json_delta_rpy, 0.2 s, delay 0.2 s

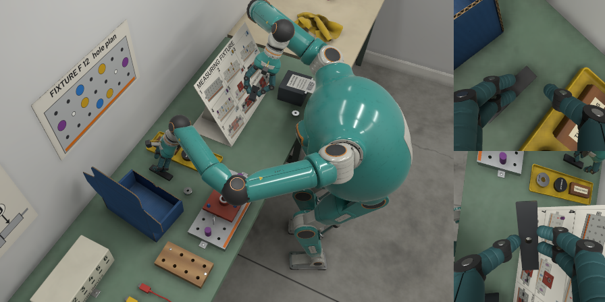R 351 -43 255, 34 24 -91, 94 -19 29, 19, tips 0 -19 145, 12 17 146, -12 17 146. L 693 136 40, 44 1 -90, 26 -96 12, 35, tips 0 27 146, 12 -25 147, -12 -25 147. Base. Camera 357 1015 1272, 5 -61 -79, -100 -8 -1

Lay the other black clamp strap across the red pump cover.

{"right": {"grip": 0.04}, "left": {"position": {"x": -1.9, "y": 2.4, "z": -0.3}, "rotation": {"roll": 0.4, "pitch": 4.0, "yaw": -6.0}}}
